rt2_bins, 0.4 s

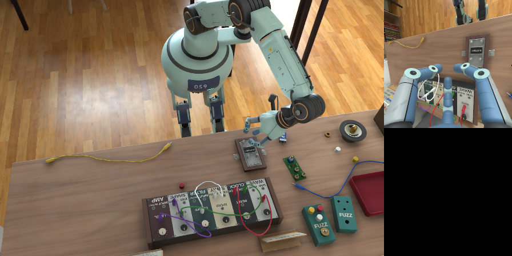R 489 67 202, -32 -44 -84, 49 68 -54, 26, tips 0 -21 146, 18 11 147, -18 10 147. Base. Camera 1151 -274 1199, -58 12 -80, 19 98 1

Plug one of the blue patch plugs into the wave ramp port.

0 128 128 128 128 128 128 209 128 128 128 128 128 128 128 128 128 163 172 128
